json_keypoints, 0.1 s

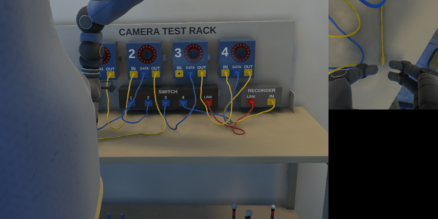R 730 -95 850, -5 12 -99, -99 -14 4, 23, tips 0 -23 159, 15 22 160, -15 22 160. Camera -501 -284 1294, 95 -5 -30, -6 -100 -3
{"arm": {"points": [736.3, -108.9, 969.1, 751.2, -92.0, 849.3, 708.7, -98.1, 850.9], "thumb": [0.0, -23.4, 158.5], "index": [15.2, 22.2, 160.1], "middle": [-15.2, 22.0, 159.7]}}

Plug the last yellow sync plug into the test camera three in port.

{"arm": {"points": [736.9, -110.9, 963.7, 751.8, -94.0, 843.9, 709.3, -100.1, 845.5], "thumb": [0.0, -23.5, 158.5], "index": [15.2, 21.9, 160.7], "middle": [-15.2, 22.5, 159.6]}}
